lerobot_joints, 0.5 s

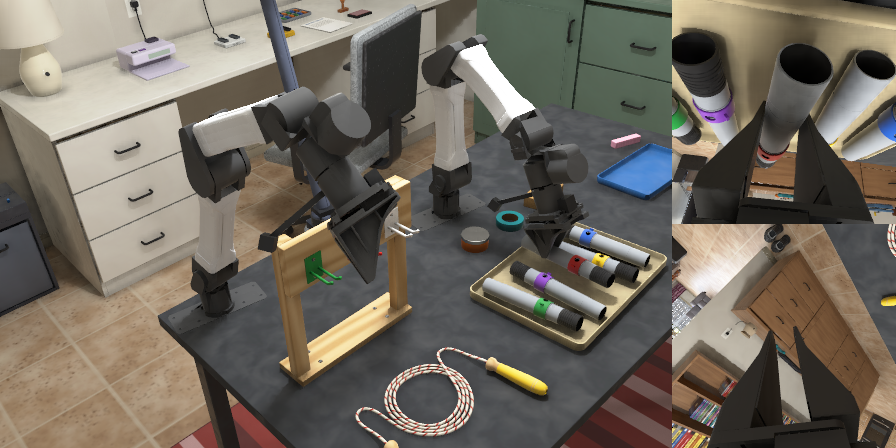R joints 17 19 48 64 93 -60, 527 -211 330, 73 16 -66, -67 32 -67, 18. L joints -4 -5 127 32 92 5, 365 322 49, 43 7 -90, -15 99 0, 31. Camera 1146 -574 877, -74 39 -54, 51 86 -8
{"right_j1.pos": 16.5, "right_j2.pos": 18.6, "right_j3.pos": 48.3, "right_j4.pos": 64.5, "right_j5.pos": 93.0, "right_j6.pos": -60.1, "right_grip.pos": 24, "left_j1.pos": -3.6, "left_j2.pos": -4.5, "left_j3.pos": 126.8, "left_j4.pos": 31.8, "left_j5.pos": 92.3, "left_j6.pos": 4.6, "left_grip.pos": 41}

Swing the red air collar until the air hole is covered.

{"right_j1.pos": 32.8, "right_j2.pos": 8.6, "right_j3.pos": 61.9, "right_j4.pos": 48.5, "right_j5.pos": 94.6, "right_j6.pos": -67.1, "right_grip.pos": 24, "left_j1.pos": -0.8, "left_j2.pos": -14.7, "left_j3.pos": 123.2, "left_j4.pos": 40.8, "left_j5.pos": 93.3, "left_j6.pos": -13.4, "left_grip.pos": 28}
